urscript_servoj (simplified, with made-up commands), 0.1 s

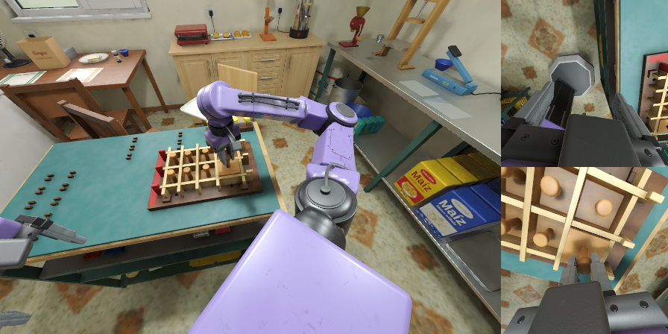R joints 75 80 119 127 -36 -131 106, 390 -310 134, 1 -2 -100, -20 -98 1, 22. L joints 159 33 52 116 -9 -95 115, 370 111 250, 0 0 -100, 48 -88 0, 94. Torso joints 671. Base. Head -52 52. Camera 96 -60 560, 38 -49 -78, -79 -61 0
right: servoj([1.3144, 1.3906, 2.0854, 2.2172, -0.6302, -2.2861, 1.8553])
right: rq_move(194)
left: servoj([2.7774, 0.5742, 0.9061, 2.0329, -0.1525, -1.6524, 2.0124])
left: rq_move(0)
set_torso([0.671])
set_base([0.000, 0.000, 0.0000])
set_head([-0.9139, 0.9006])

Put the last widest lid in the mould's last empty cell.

right: servoj([1.3102, 1.3963, 2.0884, 2.2153, -0.6333, -2.2743, 1.8404])
right: rq_move(255)
set_base([0.000, 0.000, -0.0003])
